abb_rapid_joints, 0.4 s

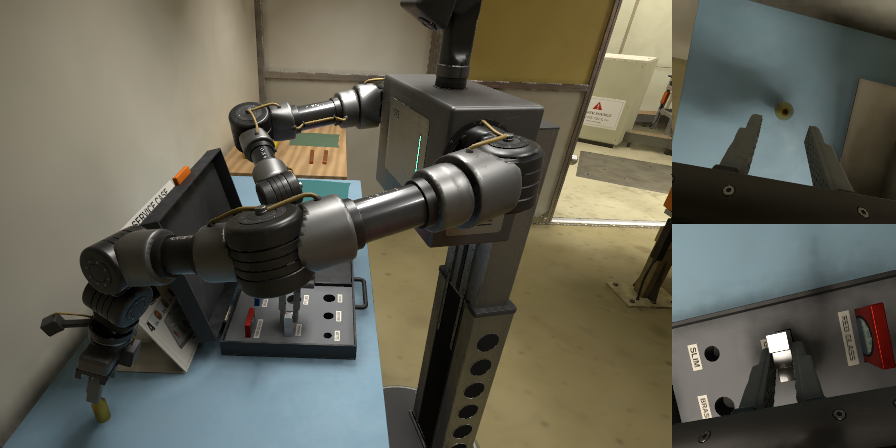R joints 84 1 -113 107 -51 -22 113, 392 67 70, 8 33 -94, 98 -22 0, 18. L joints 83 16 -100 48 -57 -4 110, 738 217 96, 33 -7 -94, -22 -98 0, 44. Torso joints 849. Base. Camera 458 786 697, -20 -86 -47, -98 21 3
T_ROB_R: MoveAbsJ [83.8,0.6,-112.6,107.4,-51.2,-21.5,112.9], vmax, fine, tool0;
T_ROB_R: g_MoveTo 17.6;
T_ROB_L: MoveAbsJ [82.6,16.4,-100.4,48.5,-57.1,-4.2,110.1], vmax, fine, tool0;
T_ROB_L: g_MoveTo 44.5;
Set_torso [848.8];
Set_base [0.0,0.0,0.0];

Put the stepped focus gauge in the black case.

T_ROB_R: MoveAbsJ [82.5,0.6,-113.2,106.2,-50.5,-22.2,111.4], vmax, fine, tool0;
T_ROB_R: g_MoveTo 0.5;
Set_base [0.1,0.0,0.0];
